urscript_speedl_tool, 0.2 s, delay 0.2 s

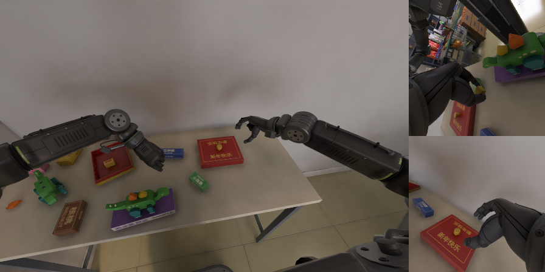R 146 397 420, -46 88 12, -32 -29 90, 53, tips 12 6 105, 20 72 106, 6 72 105, -8 34 55, -18 33 50. L -167 453 308, 16 97 20, -76 0 65, 8, tips 13 -25 104, 13 -55 105, 6 -37 56, -8 -34 50, -18 -34 45. Base. Camera 585, 0 70 72, 100 0 0

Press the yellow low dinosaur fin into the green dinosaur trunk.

speedl(in_tool([0.000, 0.000, 0.000, 0.00, 0.00, 0.00]), a=5) # right
rq_move(89) # right
set_thumb([0.000, 0.000, 0.000]) # right
set_index([0.000, 0.000, 0.000]) # right
set_middle([0.000, 0.000, 0.000]) # right
set_ring([0.000, 0.000, 0.000]) # right
set_little([0.000, 0.000, 0.000]) # right
speedl(in_tool([0.000, 0.002, -0.002, 0.00, 0.00, 0.00]), a=5) # left
rq_move(255) # left
set_thumb([0.000, 0.000, 0.000]) # left
set_index([0.000, -0.005, 0.000]) # left
set_middle([0.000, 0.000, 0.010]) # left
set_ring([0.001, 0.001, 0.006]) # left
set_little([0.000, 0.000, 0.000]) # left
set_base([0.000, 0.000, 0.00])
